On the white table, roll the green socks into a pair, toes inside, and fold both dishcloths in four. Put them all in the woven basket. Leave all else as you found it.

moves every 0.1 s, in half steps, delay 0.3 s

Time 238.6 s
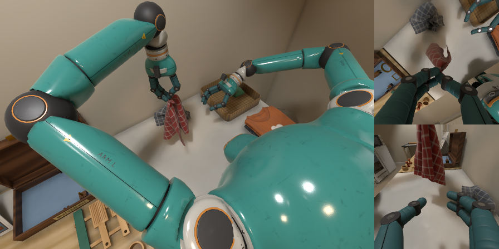C552 R515643391423541451447500585039t500471646i512528647m488528647e629599399 L477599361500600500596500471000t500506645i512498647m488497647e438552298

L500506503500578500500
L499508502500568500500
L499506502500552500500e497508500
L500502500500530500500
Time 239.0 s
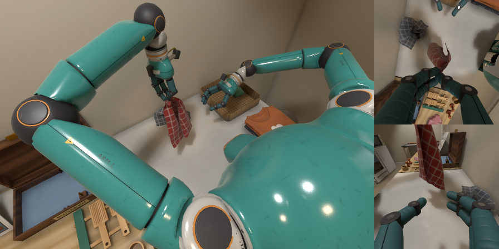C552 R515643391423541451447500585039t500471646i512528647m488528647e629599399 L477600361500600500563500422000t500506645i512498647m488497647e437555299

hold
L500502500
L500500500500500500500
L500500500
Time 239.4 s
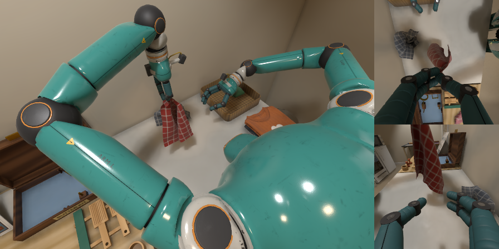C552 R515643391423541451447500585039t500471646i512528647m488528647e629599399 L477600361500600500541500409000t500506645i512498647m488497647e436557300

hold
hold
hold
hold
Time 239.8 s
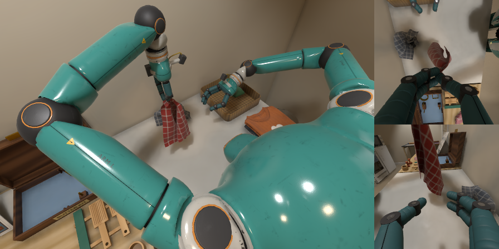C552 R515643391423541451447500585039t500471646i512528647m488528647e629599399 L477601361500600500541500409000t500506645i512498647m488497647e436557300

hold
hold
hold
hold
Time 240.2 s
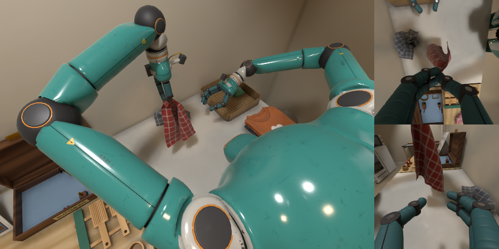C552 R515643391423541451447500585039t500471646i512528647m488528647e629599399 L477601361500600500541500409000t500506645i512498647m488497647e436557300

hold
hold
hold
hold
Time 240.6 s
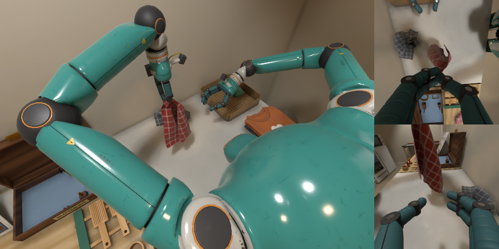C552 R515643391423541451447500585039t500471646i512528647m488528647e629599399 L477601361500600500541500409000t500506645i512498647m488497647e436557300

hold
hold
hold
hold
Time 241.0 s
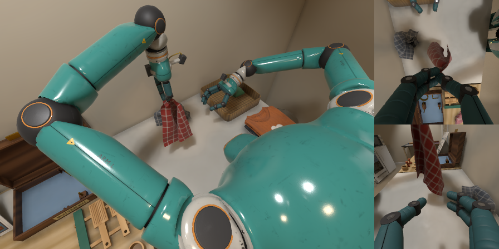C552 R515643391423541451447500585039t500471646i512528647m488528647e629599399 L477601361500600500541500409000t500506645i512498647m488497647e436557300

hold
hold
hold
hold
